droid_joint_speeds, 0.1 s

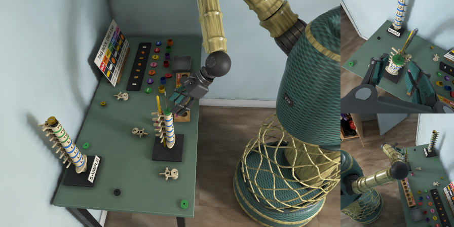R joints 140 33 51 134 -107 -67 110, 636 -94 310, 64 -11 -76, -16 -99 0, 54. Torso joints 567. Base. Camera 800 554 1063, -13 -63 -77, -96 28 -7

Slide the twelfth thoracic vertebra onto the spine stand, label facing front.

[-0.17, -0.49, 0.08, -0.03, 0.02, -0.21, 0.71, 0.52, 0.000, 0.000, 0.000, 0.00]
